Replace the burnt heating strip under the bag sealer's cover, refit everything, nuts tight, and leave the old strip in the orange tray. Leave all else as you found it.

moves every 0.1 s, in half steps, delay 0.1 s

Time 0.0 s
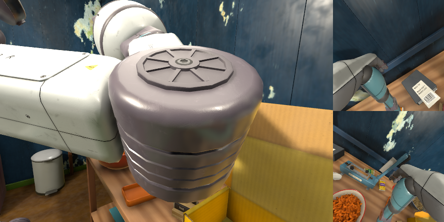C511 R484515401500600500581500559119t521486652i530630654m506630655e507508289 L442528542500600501419500441119t522514652i530370654m506370654e331543517

hold
B496499500
B485496500
B471492500
B458489500
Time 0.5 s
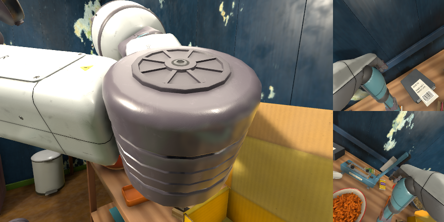C511 R481516397500600500581501559119t521486652i530630654m506630655e503508284 L439529539499600500419499441119t522514652i530370654m506370654e327543512

B448486500
B442484500
B441484500
B445485500
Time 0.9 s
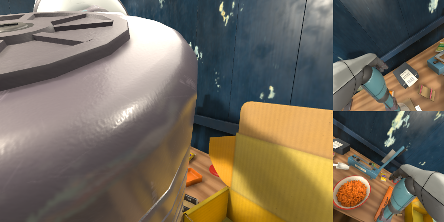C511 R465515377500600500581500559119t521486652i530630654m506630655e488508265 L422528518500600501419500441119t522514652i530370654m506370654e312543493

B452487500
B462490501
B474493500
B489497500
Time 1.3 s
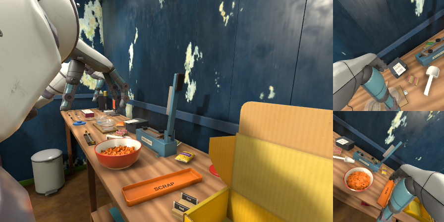C511 R453515363500600501581499559119t521486652i530630654m506630655e476508252 L410527504500600501419501441119t522514652i530370654m506370654e300543480

hold
hold
hold
hold
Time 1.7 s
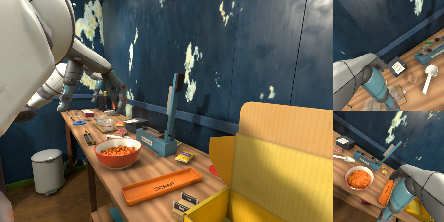C511 R454516364500600500581500559119t521486652i530630654m506630655e476508252 L411528505499600501419500441119t522514652i530370654m506370654e300543480

hold
hold
hold
hold
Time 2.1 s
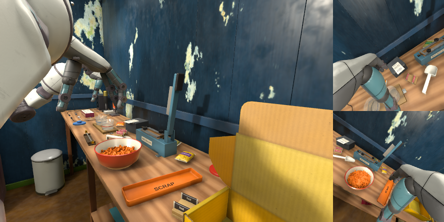C511 R453515363500600500581500559119t521486652i530630654m506630655e476508251 L411528505500600501419500441119t522514652i530370654m506370654e300543479

hold
hold
hold
Li501500500
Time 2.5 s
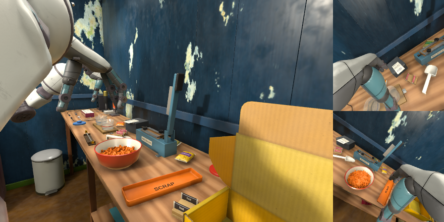C511 R453515363500600500581500559119t521486652i530630654m506630655e476508251 L411528505500600501419500441119t522514652i530370654m506370654e300543479

Li502500500m501500500
Li503500500m503500500
hold
hold
hold
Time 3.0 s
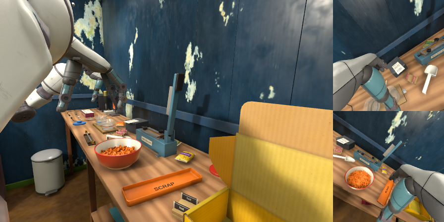C511 R453515363500600500581500559119t521486652i530630654m506630655e476508251 L411528505500600501419500441119t522514652i533371654m509370654e300543479

Li501500500
hold
R504498495e498492490 L507502495500502500500t500497501i500506501m500503500
R511492485e493474466 L519506489500510500500t500494501i500509501m500507500
R523482469e486466446 L538510478500520500500t500491501i500511500m500509500
R536472450e477472426 L561514465500530500500t500490500i500510500m500510500
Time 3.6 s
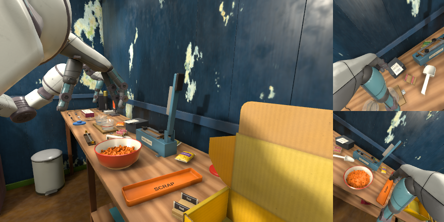C511 R455513360500600500581500559119t521486652i530630654m506630655e475504245 L415529502499600501415500447108t522507653i533381655m509377654e303544479

R548466437e468478413 L580520454500538500500t500490500i500510500m500510500
R558460425e458476402 L591524448500542500500t500490500i500510500m500511500
R561456420 L592524447499544498500t500490500i500510500m500511500
R560454419 L592524447499546498500t500489500i500510500m500511500
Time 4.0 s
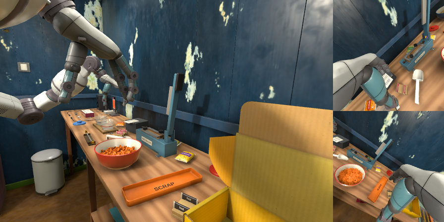C511 R467505345500600500581500559119t521486652i530630654m506630655e466499226 L433534492499600500403499475082t522494653i533394655m509390654e317546477

R556456424 L592524447500546497500t500489500i500510500m500511500
R551462430 L594526446500546497500t500489500i500511500m500511500
R545470442 L595526448499546498500t500489500i500511500m501511500
R532478458 L594524449499546498500t500490500i500511500m501510500
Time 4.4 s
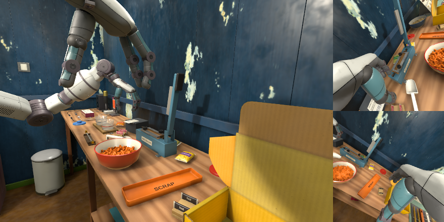C511 R478497330500600500581500559119t521486652i530630654m506630655e457495211 L453539481500600500400500509054t522481653i533408655m509405654e335546472

R518488477 L591524448499544498500t500491500i500505500m500510500
L583524451500540500500t500491500i500504500m500505500
R502500499 L572520459502534499500t500497500m500504500
R500500500 L551512472500526497500t500497500
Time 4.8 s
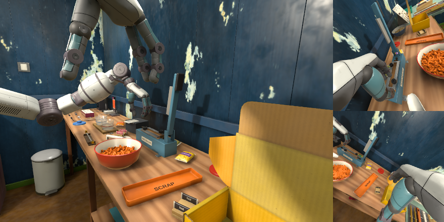C511 R480495327500600500581500559119t521486652i530630654m506630655e455495209 L471544470499600500408499538036t522470653i533415655m509414655e352543466

L530506484499514498500t500497499i500503499m500503499
L511502495t499500500i500501500m500501500
L500502497500502500500t500499500i500501500m500501500
Lt500495499i500502499m500503499
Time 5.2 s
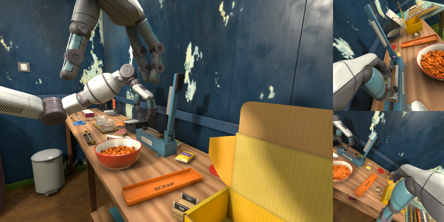C511 R480495327500600500581500559119t521486652i530630654m506630655e455495209 L475545468500600500411500545033t521469653i533416654m509416654e356542464

L500500500t500499500i500499500m500499500
L501506502500504500500
L501518504500514500500m500498501
L499534508500528500500
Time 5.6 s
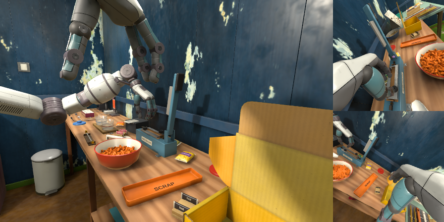C511 R480495327500600500581500559119t521486652i530630654m506630655e455495209 L475547469500600500413500549032t521468653i533416654m509415654e357542464

L500550510500542500500t500501500
L501556509500544500500
L501550504500536500500
L500536500500524500500
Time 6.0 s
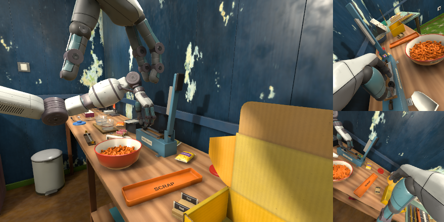C511 R480495327500600500581500559119t521486652i530630654m506630655e455495209 L475557470500600500431500572033t521469653i533415654m509415655e361541462

L499524498
L500514500
hold
hold
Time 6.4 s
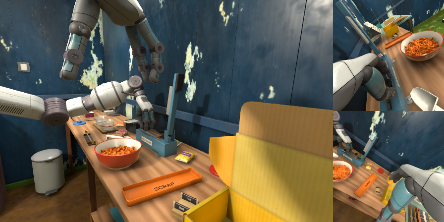C511 R480495327500600500581500559119t521486652i530630654m506630655e455495209 L475560470500600500434500575033t521468653i533415654m509415655e361542461

hold
L501500502t500498500i500503500m500504500
L501496502t500494500i500506500m500507500
Lt500491500i500509500m500510500
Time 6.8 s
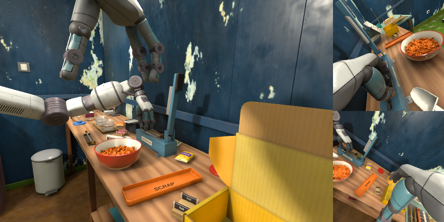C511 R480495327500600500581500559119t521486652i530630654m506630655e455495209 L475560470500600500434500575027t521466653i533418655m509419655e362541461

L500498500499496498500t500490500i500510500m500507500
L500500500500476500500t500492500i500505500m500500499
L498500501500452500500t500501500i500501500m500503499
L497500500500430500500t501489496i499505497m499509496
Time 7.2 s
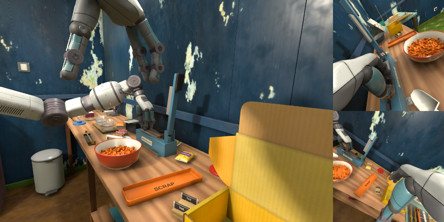C511 R480495327500600500581500559119t521486652i530630654m506630655e455495209 L475560470499600500422500563017t521460654i534425655m510421655e358545462

L497500500500414500500t504477492i498512496m499516494
L498500501500406500500t505468487i497515494m498520491
L498500501502404499500
L498500501502404499500i497515494m498520491
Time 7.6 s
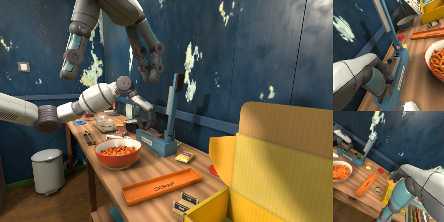C511 R480495327500600500581500559119t521486652i530630654m506630655e455495209 L475560469499600500400499502011t520457652i533427654m509424655e348554462

L498500501502404499500t506470488
L501500502501402502500
L500500503501406502500t506470488
L498500501501420502500
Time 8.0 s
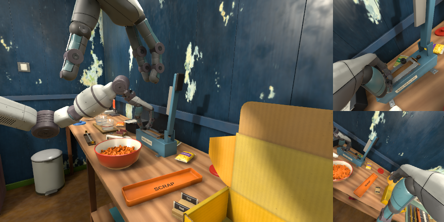C511 R480495327500600500581500559119t521486652i530630654m506630655e455495209 L475560469501600499422500437011t521458652i534427654m508425654e352558456

L498500501502438503500t505471488m500517492
L497500502502464503500
hold
L496500501501498502500
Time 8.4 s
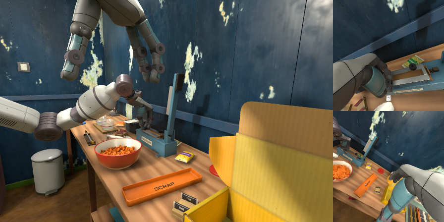C511 R480495327500600500581500559119t521486652i530630654m506630655e455495209 L475560469501600500444500417011t522458652i534427654m509425654e358559452

hold
Lt502478492i498511496m499513495
Lt501493498i499504499m500504499
Lt500501500i499500500m500500499
Li499500500m500500499
Lt500501500i500500499m500500499
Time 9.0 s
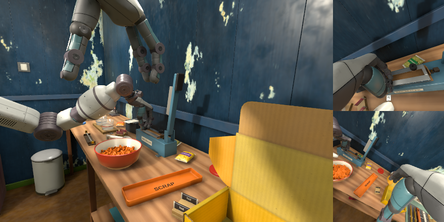C511 R480495327500600500581500559119t521486652i530630654m506630655e455495209 L475560469501600500445501417015t522460653i534425655m509423655e358559452

Li500500499
Lt500503500i500498500m500498500
Lt499507500i499493500m500494500
L498500501t499507500i499491500m500493500
Li499491500m500496500
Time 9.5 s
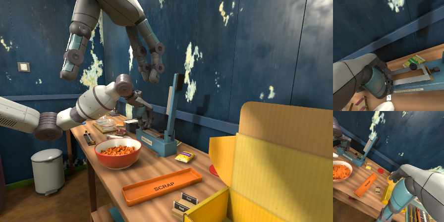C511 R480495327500600500581500559119t521486652i530630654m506630655e455495209 L475560469500600500445500417025t522465653i534420654m509418655e358559452

L503500500i500497501
L508500511i500501501
L515500518
L519500513
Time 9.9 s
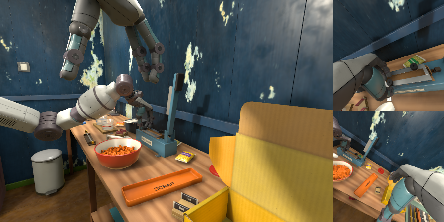C511 R480495327500600500581500559119t521486652i530630654m506630655e455495209 L476560471500600500444500417032t521468653i534415655m509416655e359558452

L520500503
L520500501t502494500
L522502504t504492500
L523502508t507489500e513486501
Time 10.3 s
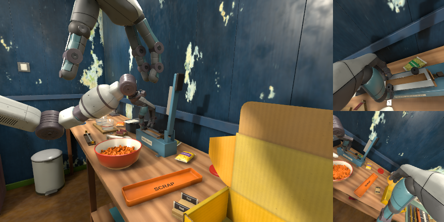C511 R480495327500600500581500559119t521486652i530630654m506630655e455495209 L479560472500600500444500417040t516477654i533416655m509416655e362556451

L520502515t508485499
L516504523t507481498
L508504526t503480497
L500504527t499485497
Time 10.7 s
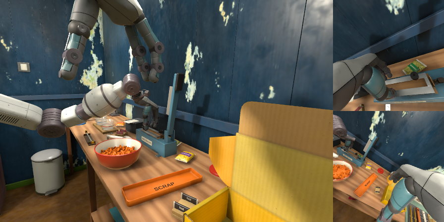C511 R480495326500600500581500559119t521486652i530630654m506630655e455495209 L483560474500600500444500417032t526469654i533416655m509416655e364554452

L490500524t497492498
L485500518t497503500
L482500513t497509502
L480500507
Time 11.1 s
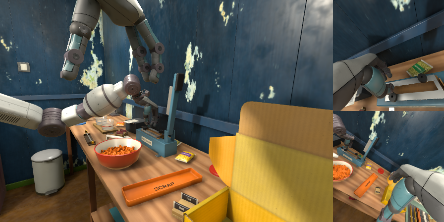C511 R480495327500600500581500559119t521486652i530630654m506630655e455495209 L481560479500600500444500417023t524460652i533416655m509416655e361554453

L481500501t498508501
L481502494t498508501
L481502487t498510501
L485502482t499510502
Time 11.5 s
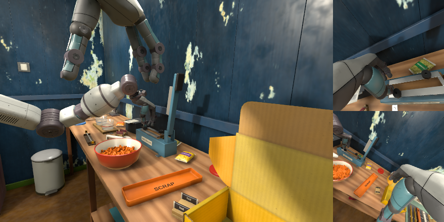C511 R480495327500600500581500559119t521486652i530630654m506630655e455495209 L477560479500600500444500417026t521462652i533416655m509416655e358556455

L489502478t500510502
L497502478
L503500476
L508500477t502502500
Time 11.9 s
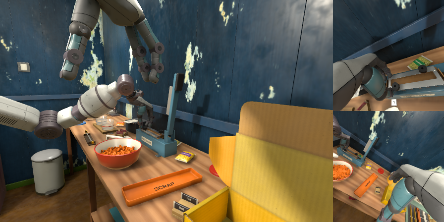C511 R480495327500600500581500559119t521486652i530630654m506630655e455495209 L475560476500600500444500417036t519472654i533416655m509413655e357557454

L511502478t503501500m500505499
L504502475t504499499
L493502473t504498499m500509497
L491500484t501496499m500501499
